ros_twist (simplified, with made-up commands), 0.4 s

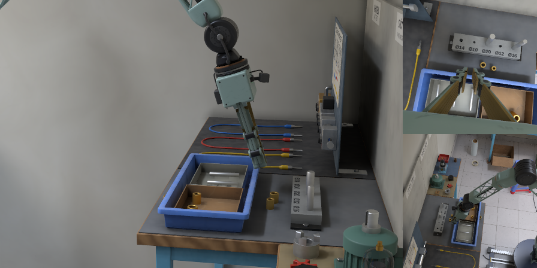R 922 22 104, 31 1 -95, -1 -100 -2, 17. Camera 973 -1686 609, -11 96 -25, 99 12 1

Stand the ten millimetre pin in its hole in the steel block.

twist: {linear: {x: -0.095, y: 0.052, z: 0.023}, angular: {x: -0.01, y: 0.70, z: 0.04}}
gripper: {position: 0.017}
